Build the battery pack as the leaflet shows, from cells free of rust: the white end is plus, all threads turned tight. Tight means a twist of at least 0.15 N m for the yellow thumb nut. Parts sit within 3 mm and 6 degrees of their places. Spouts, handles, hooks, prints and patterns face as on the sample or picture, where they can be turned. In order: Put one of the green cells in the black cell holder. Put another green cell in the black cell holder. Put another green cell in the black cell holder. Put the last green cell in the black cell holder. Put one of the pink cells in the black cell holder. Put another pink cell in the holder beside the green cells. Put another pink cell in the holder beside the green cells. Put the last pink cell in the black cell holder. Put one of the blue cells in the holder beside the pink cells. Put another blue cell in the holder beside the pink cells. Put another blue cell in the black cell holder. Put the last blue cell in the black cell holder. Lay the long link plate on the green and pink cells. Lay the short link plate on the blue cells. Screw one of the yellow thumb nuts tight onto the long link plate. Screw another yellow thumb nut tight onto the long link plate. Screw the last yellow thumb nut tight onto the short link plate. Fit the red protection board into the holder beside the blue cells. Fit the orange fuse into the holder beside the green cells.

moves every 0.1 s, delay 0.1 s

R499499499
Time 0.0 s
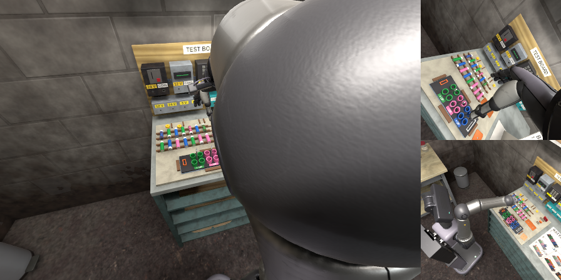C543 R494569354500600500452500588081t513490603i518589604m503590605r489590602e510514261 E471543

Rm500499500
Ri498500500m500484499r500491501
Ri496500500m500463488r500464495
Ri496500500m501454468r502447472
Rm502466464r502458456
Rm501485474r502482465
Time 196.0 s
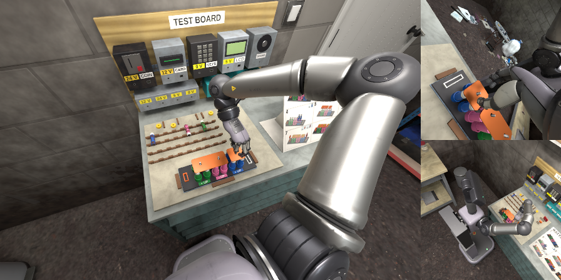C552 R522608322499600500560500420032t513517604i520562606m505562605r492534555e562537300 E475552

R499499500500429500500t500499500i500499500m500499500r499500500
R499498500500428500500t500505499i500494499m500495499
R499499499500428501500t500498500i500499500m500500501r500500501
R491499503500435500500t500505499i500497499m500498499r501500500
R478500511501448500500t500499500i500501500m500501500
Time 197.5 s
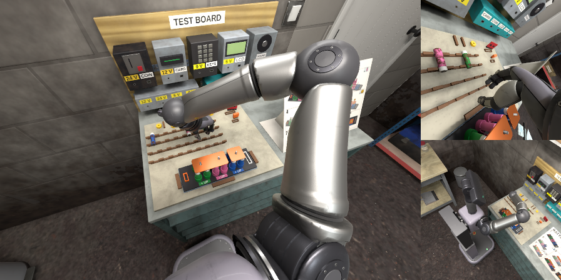C552 R491613341500600499565501576029t513519605i520560605m505560605r492534555e543535306 E475552

R452509526501474500500
R452508527501474500500
R452509527501475501500
R453509527501475501500
R453509526501475501500
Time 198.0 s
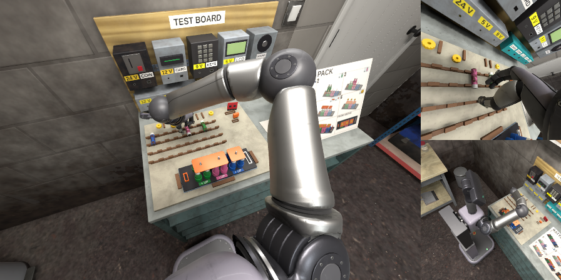C552 R471617352500600499533501594029t513519605i520560605m505560605r492534555e529541310 E475552

R453509526501474501500
R453509526500474501500
R453510527500474500500
R453510527501475500500
R453511527501475501500
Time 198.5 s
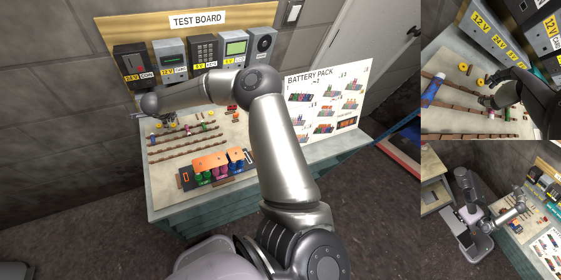C552 R455620362500600499503501600029t513519605i520560605m505560605r492534555e522547313 E475552

R458511524501475501500
R465510520501474501500
R475508514501478501500
hold
hold
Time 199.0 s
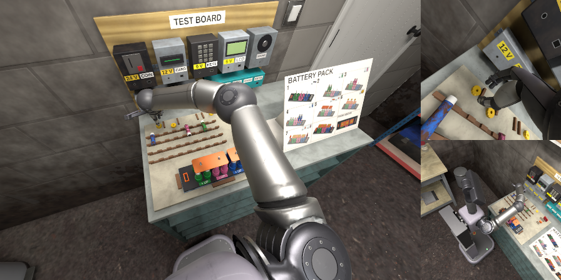C552 R441624370500600500471500596029t513519605i520560605m505560605r492534555e513558315 E475552

hold
hold
hold
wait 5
R501512499
R501523500500500499500
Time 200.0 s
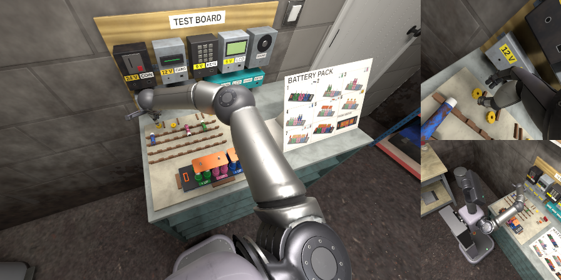C552 R440624371500600500467500595029t513519605i520560605m505560605r492534555e513559315 E475552

R501527500
R500522500
R500513499
hold
hold
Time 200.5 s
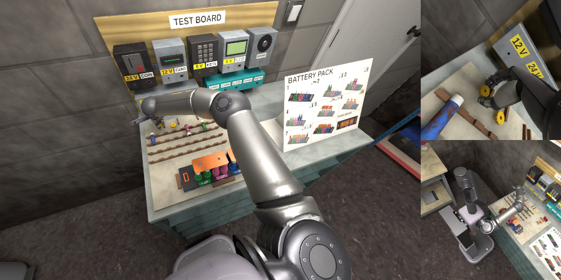C552 R440632371500600500467500595029t513519605i520560605m505560605r492534555e511563316 E475552

Rt500505500i500497500m500496500
Rt500506500i500496500
Rt500506500i500496500m500495500
Rt500505500i500496500m500495500
Rt500501500i501500500m500499500
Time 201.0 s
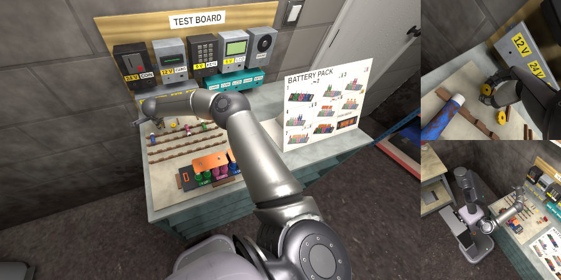C552 R440633371500600500467500595020t513523605i520557605m505556605r492534555e511564316 E475552

Rt500505498i500498499m500499499
Rt501509497i499497499m500498498r499500498
Ri499496499
Rm500496499r500500497
Ri499495499
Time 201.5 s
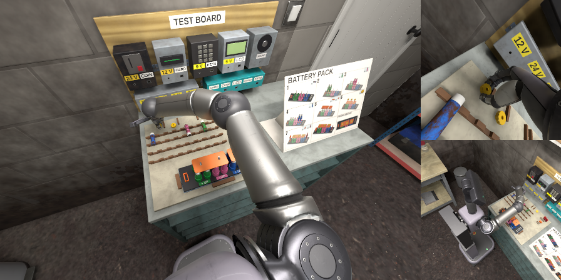C552 R440633371500600500467500595017t513526604i520557605m505555604r491534553e511564316 E475552

R500498499r500500498
R500493499m500497499r500500498
R500486499
R499472499r500500498
R499463499
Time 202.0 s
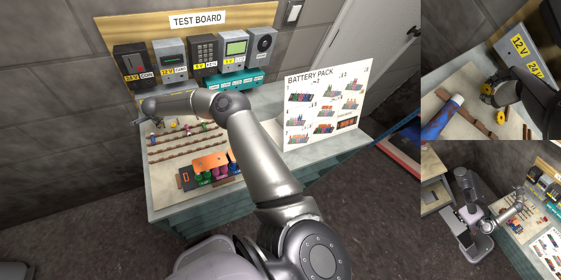C552 R440632371500600500467500595017t513525604i520556605m505554605r492534550e511563316 E475552

R499467498
R500478498r500501498
hold
hold
hold
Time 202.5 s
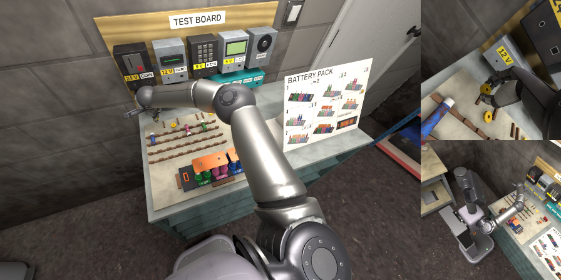C552 R440622371500600500467500595017t513525604i520556605m505554605r492535548e513558315 E475552

Rr500501499
B499500500
B491501500
B475503500
B459505500
B450506500
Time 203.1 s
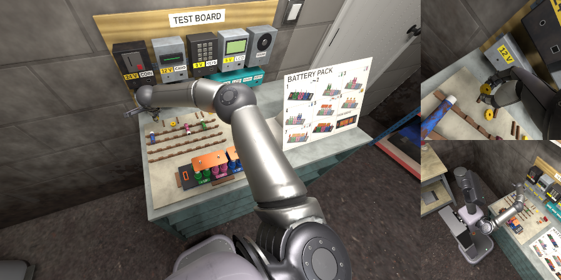C553 R440622370501600499467501595017t513525604i520556605m505554605r492536546e514558313 E475552

B450505500
B457504500
B472503500
hold
R498502503499499500500
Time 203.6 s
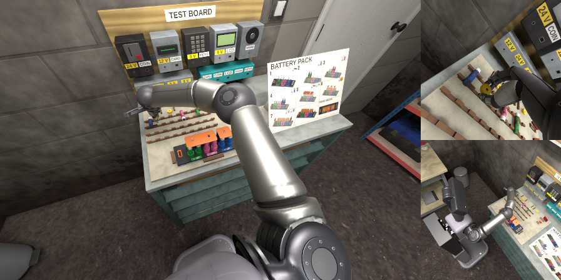C552 R440621372500600501467500595017t513525604i520556605m505554605r492536546e512558316 E475552

hold
hold
hold
hold
hold
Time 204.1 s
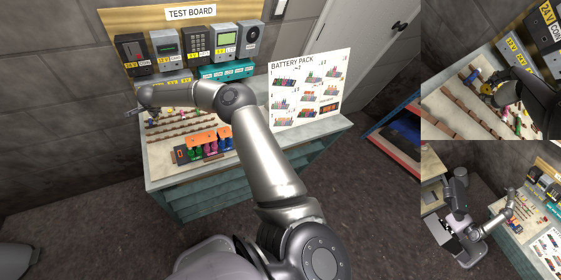C552 R440622371500600500467501594017t513525604i520556605m505554605r492536546e513558315 E475552

hold
hold
hold
R509494491500494500500
R520489483500489501500
